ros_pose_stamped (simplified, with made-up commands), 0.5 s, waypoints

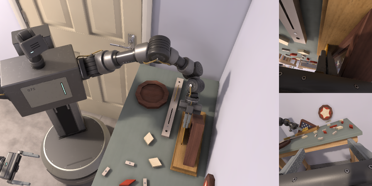R 470 -139 103, 46 89 -7, 88 -47 -11, 110. L 481 611 65, 56 -41 -72, 59 81 0, 2. Base. Camera 1008 168 1232, -55 20 -81, 34 94 0
right_pose: {position: {x: 0.4703, y: -0.1388, z: 0.1032}, orientation: {x: -0.645, y: -0.345, z: -0.562, w: 0.386}}
right_gripper: {position: 0.1100}
left_pose: {position: {x: 0.4805, y: 0.6106, z: 0.0647}, orientation: {x: 0.285, y: 0.882, z: -0.116, w: 0.357}}
left_gripper: {position: 0.0022}
base: {forward: 0.0000, left: 0.0000, turn_left: 0.000}

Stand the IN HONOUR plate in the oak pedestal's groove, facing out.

right_pose: {position: {x: 0.4702, y: -0.1386, z: 0.1033}, orientation: {x: -0.645, y: -0.345, z: -0.563, w: 0.386}}
left_pose: {position: {x: 0.4819, y: 0.6099, z: 0.0596}, orientation: {x: 0.290, y: 0.895, z: -0.103, w: 0.322}}
left_gripper: {position: 0.0000}
